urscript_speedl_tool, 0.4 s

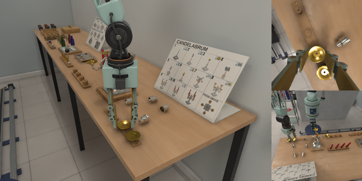R -56 461 646, 0 100 0, 100 0 0, 55. Base. Camera 507, -1 45 89, 100 2 0

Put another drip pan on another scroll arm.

speedl(in_tool([0.086, 0.007, -0.199, 0.01, 0.02, 0.00]), a=5)
rq_move(189)
set_base([0.000, 0.000, 0.000])
